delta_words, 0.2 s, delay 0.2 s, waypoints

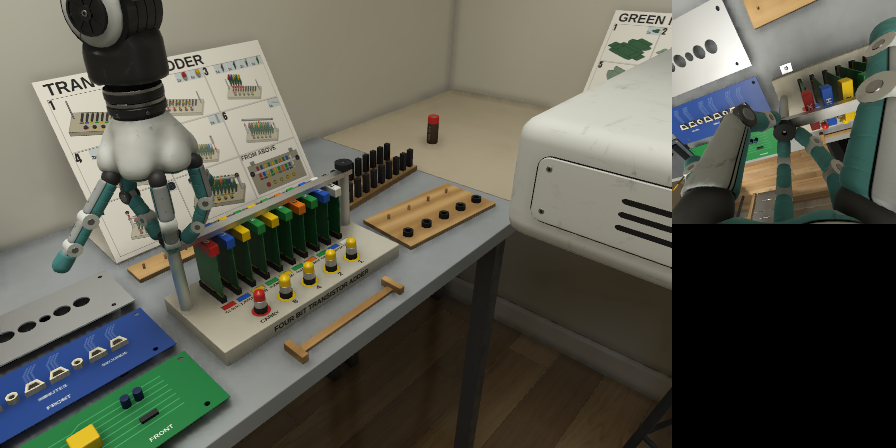R -213 302 513, 0 100 0, 87 0 -49, 25, tips 0 -20 146, 113 -36 129, 12 17 147, -13 17 147, -112 -36 130. Base. Camera 441, -2 50 86, 100 4 0

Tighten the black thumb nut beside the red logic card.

R right 1 up 1 cw 30 close 18t500512494i497501504m491488493r507489494l502500501 B499500500
